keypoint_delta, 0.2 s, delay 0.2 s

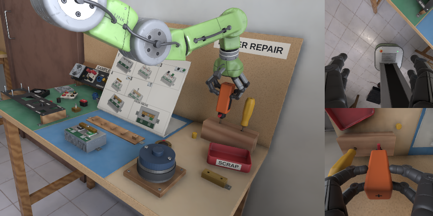R 254 243 775, 21 94 27, -80 1 59, 36, tips 18 -26 131, 18 26 130, -18 26 130, -18 -26 130. L -606 203 621, 0 100 0, 100 0 4, 126, tips 18 74 147, 18 -74 147, -18 -74 147, -18 74 147. Base. Camera 1227, 3 38 93, 100 -9 0

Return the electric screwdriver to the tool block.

R500499500506500495494500505t500495500i500505501m500505501r500495501 L500500500500500500500500500 B500500500
